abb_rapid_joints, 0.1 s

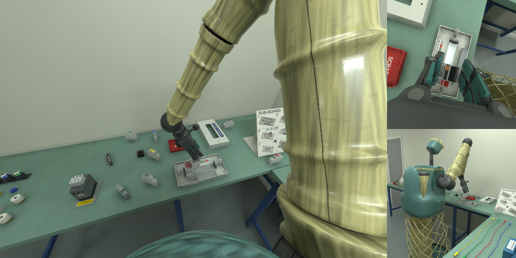R joints 148 5 24 127 -55 -52 157, 555 -169 172, -2 -45 -89, -100 3 0, 43. Torso joints 673. Base. Camera 132 -25 674, 75 -23 -62, -30 -96 0
MoveAbsJ [148.0,4.7,23.7,127.0,-55.3,-52.4,157.2], vmax, fine, tool0;
g_MoveTo 43.5;
Set_torso [673.2];
Set_base [0.0,0.0,0.0];

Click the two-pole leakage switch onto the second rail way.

MoveAbsJ [145.5,3.4,23.0,127.0,-57.1,-50.0,159.4], vmax, fine, tool0;
g_MoveTo 33.6;
